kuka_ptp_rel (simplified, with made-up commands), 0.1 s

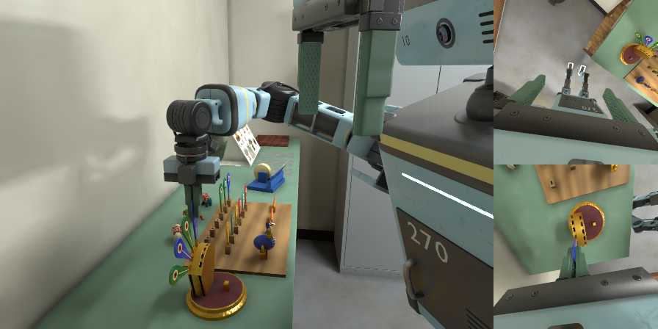R joints 136 53 -111 101 106 -87 -24, 489 -301 220, 1 2 -100, -93 36 0, 3. L joints 150 23 -80 88 -50 114 -103, 365 94 486, 0 0 -100, 0 -100 0, 110. Torso joints 463. Base. Camera 503 379 525, -18 -94 -28, -98 20 -1

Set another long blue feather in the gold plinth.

R: PTP_REL {A1 -0.24, A2 0.03, A3 -0.06, A4 0.11, A5 -0.20, A6 0.24, A7 0.07}
R: GRIP(0.0)
